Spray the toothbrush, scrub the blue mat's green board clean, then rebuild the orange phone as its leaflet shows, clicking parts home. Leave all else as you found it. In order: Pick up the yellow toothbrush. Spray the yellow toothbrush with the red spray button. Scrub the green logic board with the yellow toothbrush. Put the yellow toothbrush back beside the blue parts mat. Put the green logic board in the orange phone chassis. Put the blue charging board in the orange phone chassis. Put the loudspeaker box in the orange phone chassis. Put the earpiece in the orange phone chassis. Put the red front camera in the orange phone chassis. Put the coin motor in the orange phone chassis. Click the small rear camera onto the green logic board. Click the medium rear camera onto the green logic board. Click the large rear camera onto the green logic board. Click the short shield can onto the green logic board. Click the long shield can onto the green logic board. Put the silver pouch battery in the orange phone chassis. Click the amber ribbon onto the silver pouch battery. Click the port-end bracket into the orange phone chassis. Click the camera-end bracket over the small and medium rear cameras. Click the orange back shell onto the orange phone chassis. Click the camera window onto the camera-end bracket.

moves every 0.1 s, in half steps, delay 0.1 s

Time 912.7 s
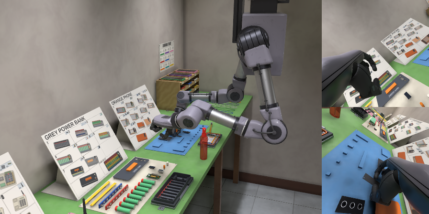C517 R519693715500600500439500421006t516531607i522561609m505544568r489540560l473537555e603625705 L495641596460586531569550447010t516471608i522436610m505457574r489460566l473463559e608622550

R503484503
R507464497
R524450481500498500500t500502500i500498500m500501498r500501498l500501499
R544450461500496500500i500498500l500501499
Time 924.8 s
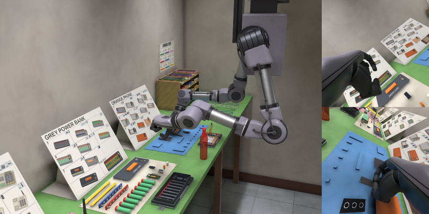C517 R520690717505600497429501429000t516537609i522555610m505543574r489540566l473538560e604625707 L495641596460587531569550447010t516471608i522436610m505457574r489460566l473463559e608622550

R502502499i501506500
hold
R502502499
hold
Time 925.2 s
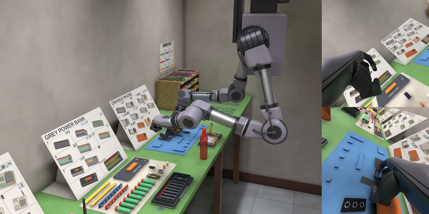C517 R520690717505600497430501429011t516528609i523565610m505543574r489540566l473538560e605625707 L495641596460587531569550447010t516471608i522436610m505457574r489460566l473463559e608622550

hold
hold
R500504500
R500510500
R500512500
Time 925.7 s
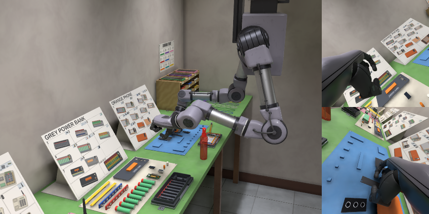C517 R520691717505600497430501429011t516528609i523565610m505543574r489540566l473538560e605625707 L495641596460587531569550447010t516471608i522436610m505457574r489460566l473463559e608622550

R500512500
R500510500
R500510500
Ri500501501
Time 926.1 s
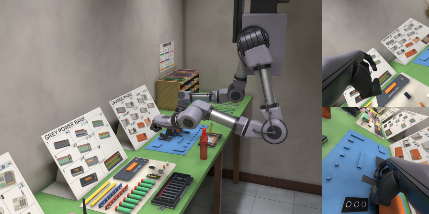C517 R520693717505600497430501429011t516528608i523565609m505543574r489540566l473538560e604625707 L495641596460586531569550447010t516471608i522436610m505457574r489460566l473463559e608622550

Rt499500501
hold
R502510499t498500501
hold
Ri500502502
Rt499501501i500500501
Rt499505501i500496501
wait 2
Ri500496501
